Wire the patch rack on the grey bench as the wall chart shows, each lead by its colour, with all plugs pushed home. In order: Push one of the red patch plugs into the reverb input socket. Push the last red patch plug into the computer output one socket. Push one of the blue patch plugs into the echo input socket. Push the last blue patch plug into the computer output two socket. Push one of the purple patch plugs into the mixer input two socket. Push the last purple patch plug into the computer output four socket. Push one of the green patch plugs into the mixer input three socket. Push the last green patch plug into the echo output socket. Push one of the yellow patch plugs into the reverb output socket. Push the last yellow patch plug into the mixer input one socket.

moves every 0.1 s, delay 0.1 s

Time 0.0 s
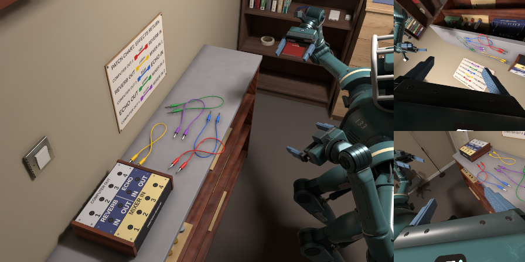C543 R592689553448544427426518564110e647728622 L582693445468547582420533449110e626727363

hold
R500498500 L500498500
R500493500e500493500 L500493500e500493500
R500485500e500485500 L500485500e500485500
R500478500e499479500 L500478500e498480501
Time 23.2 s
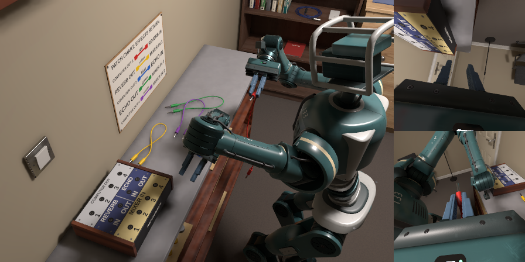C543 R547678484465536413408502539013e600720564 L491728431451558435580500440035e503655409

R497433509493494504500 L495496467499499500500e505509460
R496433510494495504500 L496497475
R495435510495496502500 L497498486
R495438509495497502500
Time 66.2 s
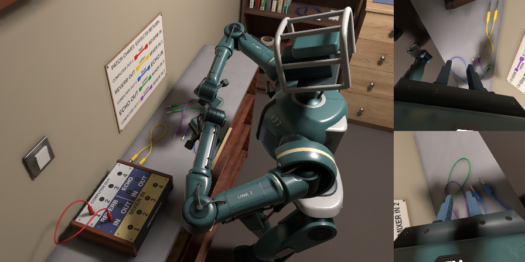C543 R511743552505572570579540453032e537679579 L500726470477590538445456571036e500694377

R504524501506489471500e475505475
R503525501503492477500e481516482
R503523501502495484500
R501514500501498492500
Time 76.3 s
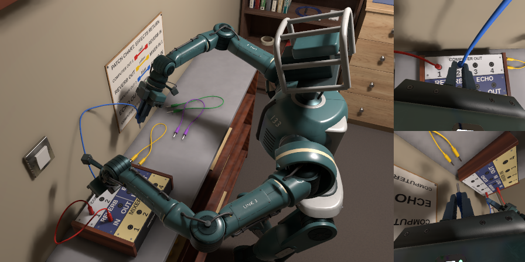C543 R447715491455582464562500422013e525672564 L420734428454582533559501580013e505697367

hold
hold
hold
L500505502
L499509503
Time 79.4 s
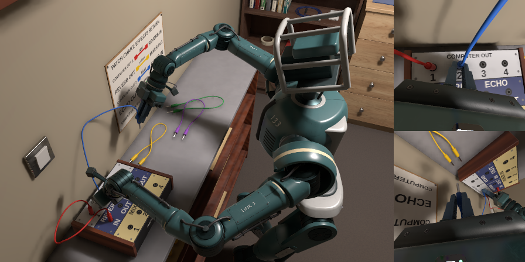C543 R447715491455582464562500422013e525672564 L419749429453582534559501581013e506705368

L500499500500500500500
hold
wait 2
L501500500500500500519
hold
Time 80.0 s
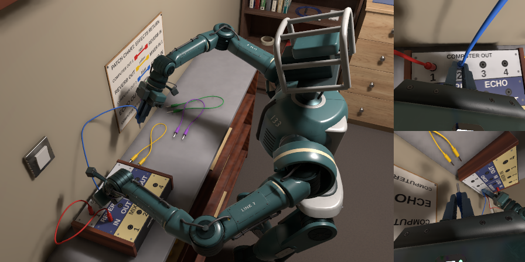C543 R447715491455582464562500422013e525672564 L419749430453582533559501581013e506704368

hold
hold
L502495498
L509483493
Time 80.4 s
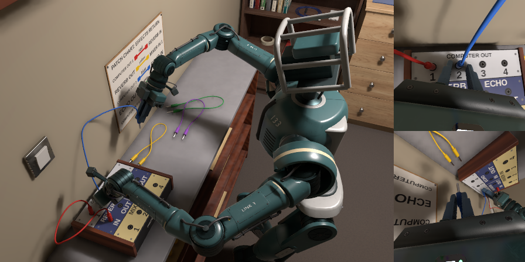C543 R447715491455582464562500422013e525672564 L419749429453582533559501581032e506704368

R500499494 L517470488
R500499480 L522461484
R500499465 L522457482
R500498453 L519457478
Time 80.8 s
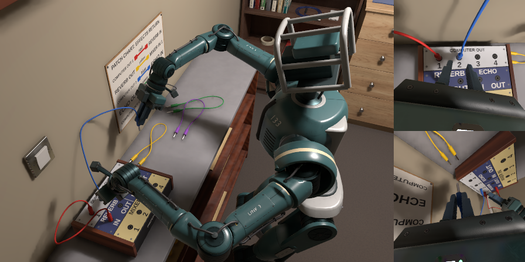C543 R447715485455582464562500422013e524672561 L427735424453582533559501581032e510700361

R500498447e484491462 L513460475
R501498444e485491458 L505466473
R500499442499501501500e486495455 L498474474
R498504442e487500452 L495481478
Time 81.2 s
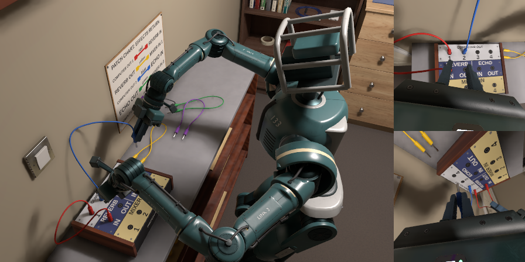C543 R447714463455582465562500422013e516669546 L431719413453582533559501581032e515694353

R495512447e488506452 L496487484
R490523457e490514457 L498494492
R487532467 L499498498
R487535480
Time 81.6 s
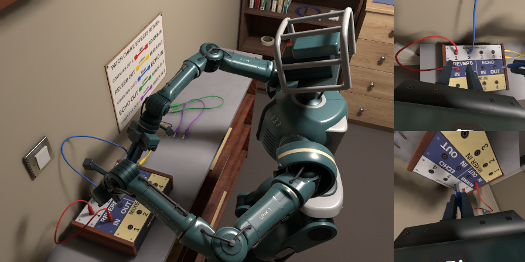C543 R444721441455582465561500421013e511671525 L429715408453582533559501581032e516692352

R489533491
R494529497
R498521499
R499511500
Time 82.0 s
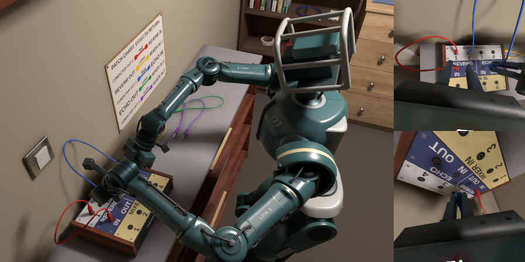C543 R440734437454581464561500421013e509681518 L429715408453582533559501581032e516692352

hold
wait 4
R500499501
hold
hold
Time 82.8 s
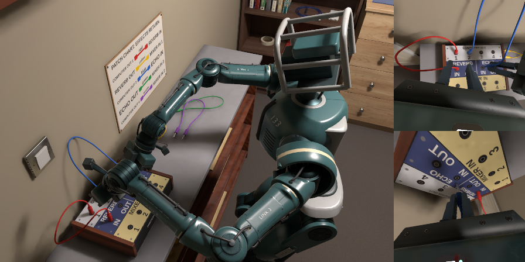C543 R440736437454581464561500421013e509682518 L429715408453582533559501581032e516692352

hold
R501505500
R503509500
R502509500
R500507500
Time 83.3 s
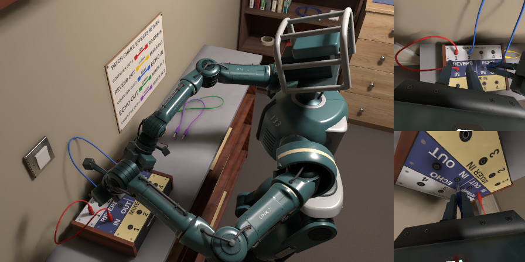C543 R441738437454581464561500421013e509683518 L429715408453582533559501581032e516692352

R500507500e500501499
R500507500e500499498
R500506500
R501507500
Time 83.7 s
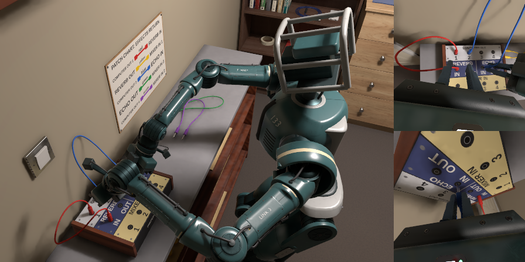C543 R441741437454581464561500421013e509684518 L429715408453582533559501581032e516692352

hold
hold
hold
R501506500
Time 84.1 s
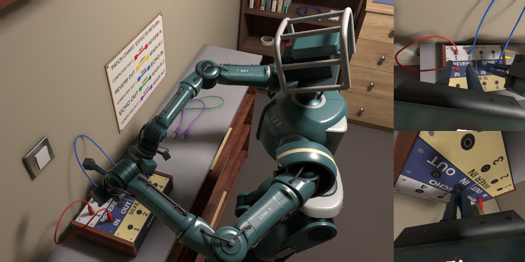C543 R441742437454581464561500421013e509684517 L429715408453582533559501581032e516692352

R501512500
R501516501
R501516501
R501517501
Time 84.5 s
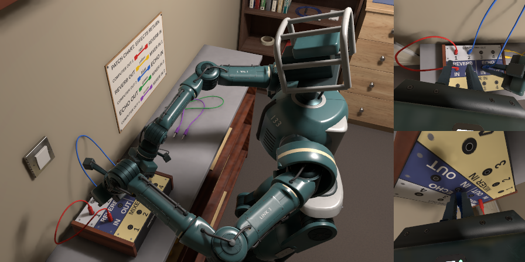C543 R441745437453581464561500421013e508686517 L430714408453582533559501581032e516692352

R501520500502500498500
R501518500
hold
hold
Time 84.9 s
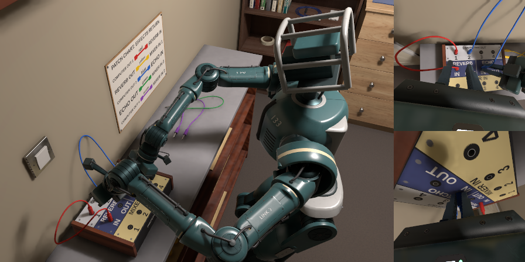C543 R441748437453581464561500421013e508688517 L430714408453582533559501581032e516692352

hold
R501507501
R501503501
R501500501
R501498501
hold
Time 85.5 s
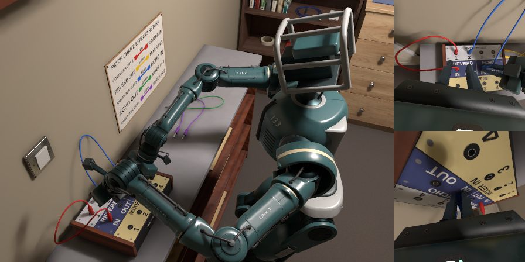C543 R441748437454581464561500421013e508688517 L429715408453582533559501581032e516692352

hold
R500499500500500500500
hold
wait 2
R501500500500500500523 L500500500500500500504
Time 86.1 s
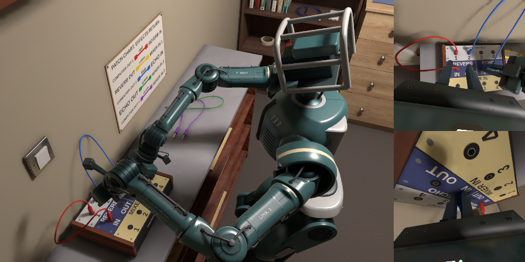C543 R440748437454581464561500421013e508688517 L429714408453582533559501581032e516692352

hold
hold
R499500501
hold
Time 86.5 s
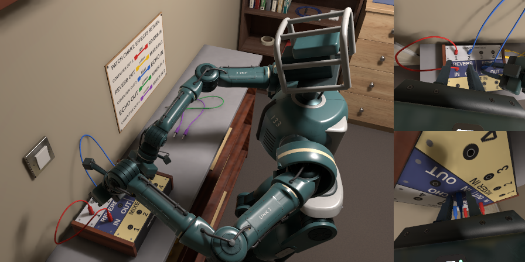C543 R441747437454581464561500421035e508688517 L429714408453582533559501581036e516692352

R500500500
R504495502 L505501501497501500500
R511481508 L518504504490504501500
R517467515 L529507506482507502500
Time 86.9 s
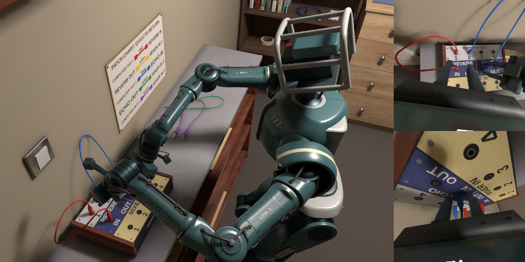C543 R441747437454581464561500421036e508687518 L430715408453582532560502580036e516692352

R523458518500501499500 L533508507476509501500
R524457519497504497500e509468530 L533508506472510500500
R523463521491512494500 L532507506470511498500
R522470523486519491500 L531506505470512496500
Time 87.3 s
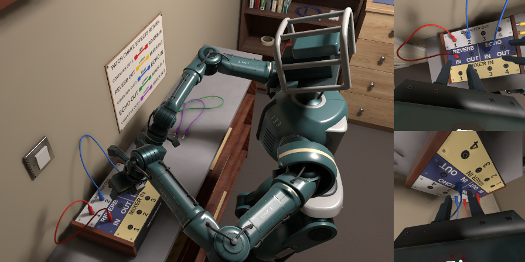C543 R450730444454581464559498419036e511675530 L443718410454588510569529567036e517690352

R523475525481525488500 L530506505470513494500
R523480528478528486500 L530506505470512492500e485487519
R523485529477529485500 L529505505470512490500e485477523
R522491529477529484500 L529504505471512489500e487468526
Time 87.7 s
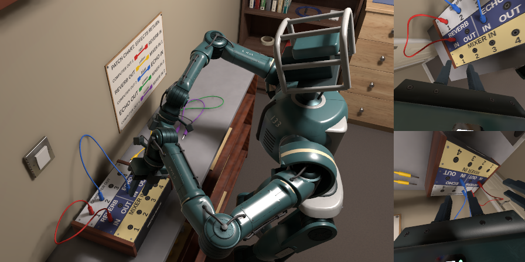C543 R460719455453578459527468409036e517669546 L457721412459589478581546536036e511685358

R521497528477529483500 L530504504472511487500e489463530
R520502527476528482500 L531504504472510485500e489465535
R520507526476528482500 L532504505473509483500e490466542
R519510525477528481500 L533504507475508482500e493466545
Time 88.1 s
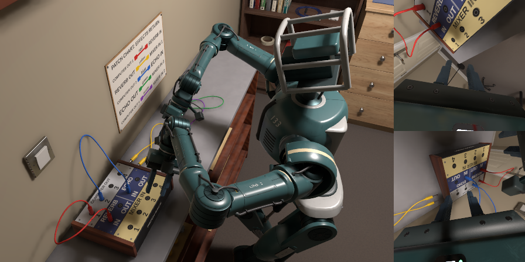C543 R469717467452574452478437425036e525672563 L469722414468579448592538501036e506671371

R519512523477527480500 L534503507477507482500e496468548
R518514523476527480500 L533503507480505483500e498474546
R518515523476526480500 L530504507485503486500e500482539
R518517524476525479500 L523504506490501490500e501489529
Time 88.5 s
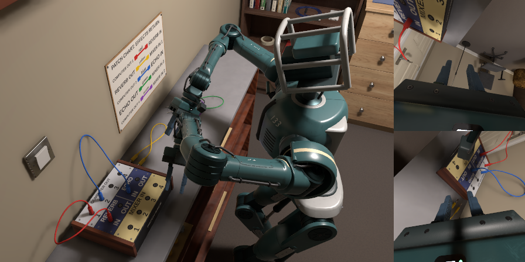C543 R477722478452569446436430467036e534679576 L484724416480563425598510482036e504657390

R518518524476525479500 L512502503495501495500
R517516521479522480500
R513512515485516485500
R508509511490510490500
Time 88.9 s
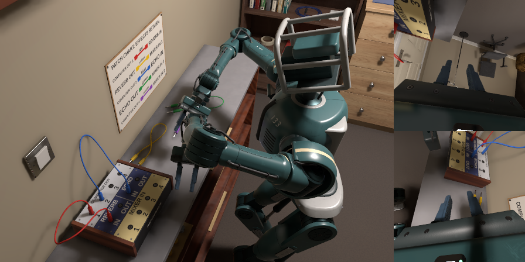C543 R485729488451564440415451516036e547689587 L490725418483557419598500480036e505655398

R507508509492508492500
R507507509493507493500e515519506 L500500500
R507506508492507493500e517535505
R507508510492508492500e520541504
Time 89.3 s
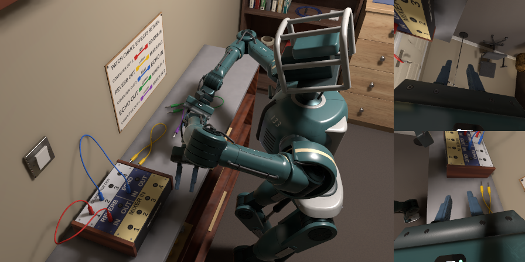C543 R489733492451562438413467536036e556699591 L490725418484557420598500480036e505655398

R508509512492508492500e524539503
R510510513491508491500e527537501
R511511513491508491500e528534499
R510511514491509491500e529529498
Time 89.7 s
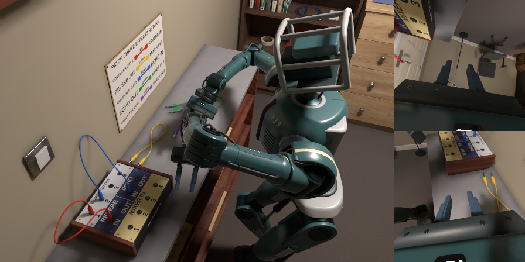C543 R492736497452560436414482548036e564711592 L490725418484557420598500480036e505655398

R511512516492509491500e531518500
R511511515493507493500e527507501
R506506508496503496500
hold
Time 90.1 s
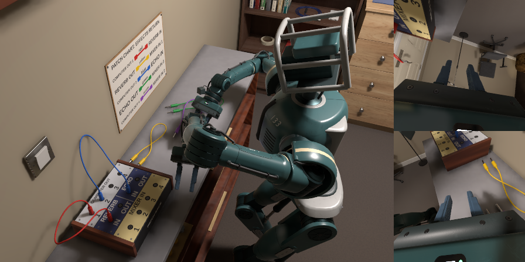C543 R497741503451558435419498559036e577719592 L490725418484557420598500480036e505655398

R499500500
hold
hold
hold
B500498499
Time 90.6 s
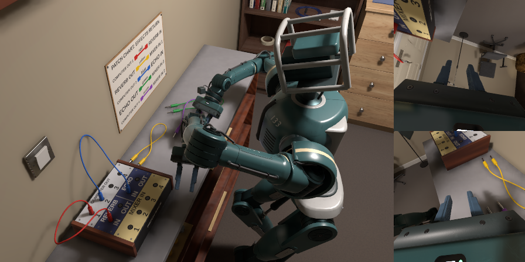C543 R497741504452558434420500559036e578719592 L490725418484557420598500480036e505655398

B499494495
B498488491
B498482487
B497477484
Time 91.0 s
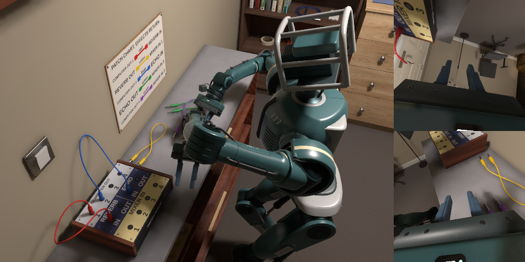C543 R500741510450558436421500561036e582719597 L490725425482557420597500477036e504655405

B497474481
B496470478
B495467476
B495465474
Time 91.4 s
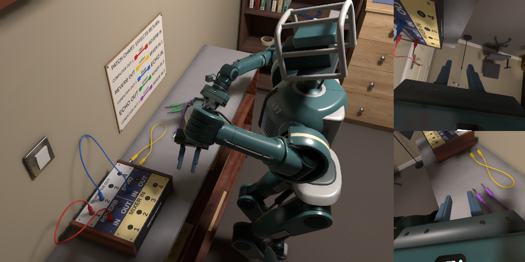C543 R505741526447558439424500566036e590719606 L491725441477557421596500472036e504655417

B495464473
B495464473
B495464474
B495465475
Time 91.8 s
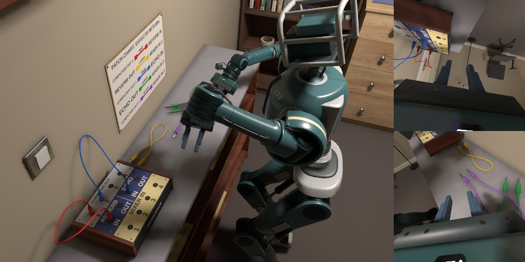C543 R515741548442558443430500571036e606719620 L494725464471557423593500465036e505655439

B496467476
B496470478
B496474481
B497479484
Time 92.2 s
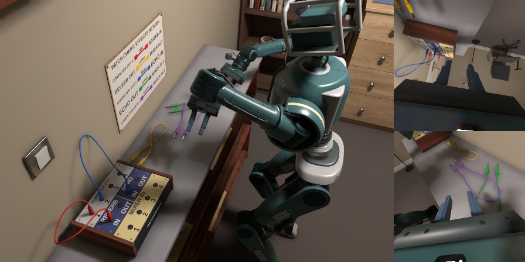C543 R525741567438558447435500576036e621719633 L498725484466557425591500458036e508655460

B498484488
B499489491
B499494495
hold
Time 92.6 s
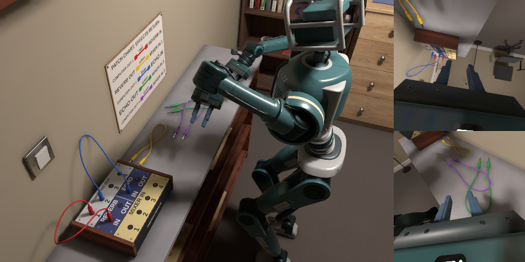C543 R530741575436558449438500578036e630719639 L501725494463557427589500455036e510655470

hold
hold
hold
hold
L492505513500500500496e504497516
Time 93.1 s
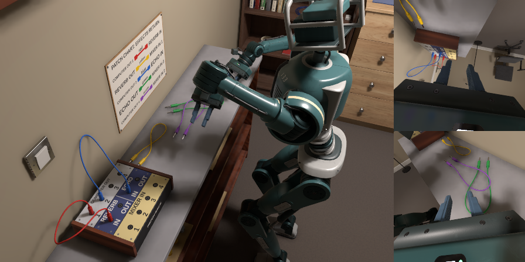C543 R530741575436558449438500578036e630719639 L501725494463557427589500455036e510655471

L483511526e505502530
L476516537e502513536
L472519542e500523537
L470521545e501529540
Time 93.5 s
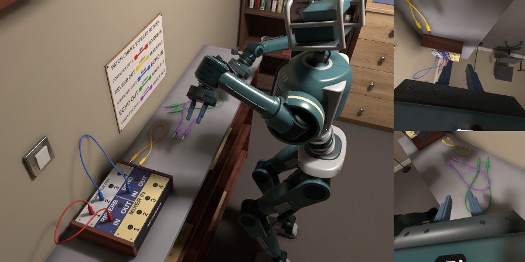C543 R530741575436558449438500578036e630720639 L495729503464557426589499455032e511657481

L470524545e503534540
L472528543e505540540
L475532538501501501500e506544535
L483536526
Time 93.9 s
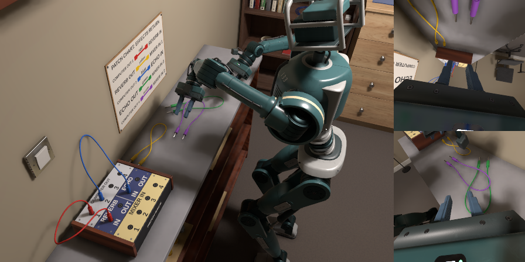C543 R530741575436558449438500578036e630720639 L482739522464557426590499456032e512671498

L491537513
L496533505
L499526502
L500515500
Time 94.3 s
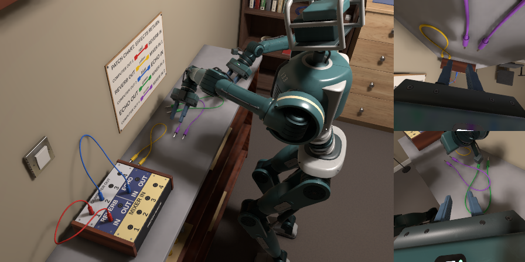C543 R530741575436558449438500578036e630719639 L477754530464557426590500456032e515687507

hold
hold
hold
L500507498
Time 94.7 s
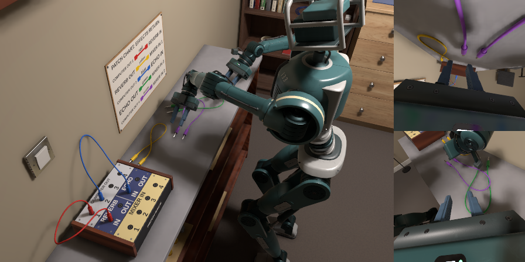C543 R530741575436558449438500578036e630719639 L478758530463557427589500455032e515689507

L501515496e496513496
L501517496
L501515498
L501510500
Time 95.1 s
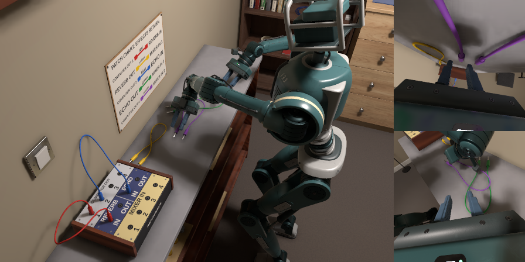C543 R530741575436558449438500578036e630720639 L478763529463557427589500455032e514693506

L500507501
L500506500
L500505500
hold
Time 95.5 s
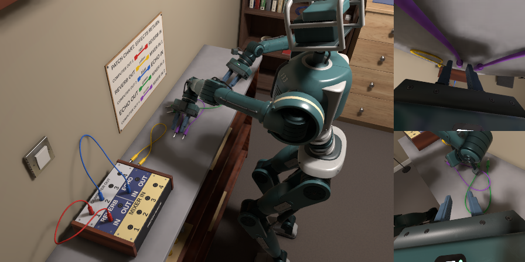C543 R530741575436558449438500578036e630720639 L478767529463557427589500455032e514696507

L500501500
L500500500500499500468
hold
L500500500500500500500
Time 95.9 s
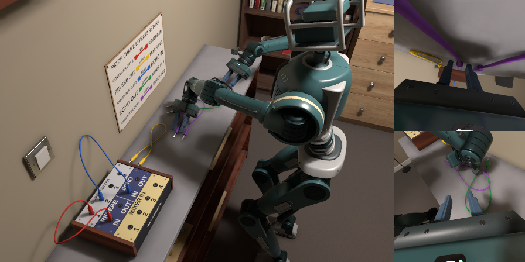C543 R530741575436558449438500578036e630720639 L478767529464557426590500456020e515697507

hold
hold
hold
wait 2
L499484500500501500500
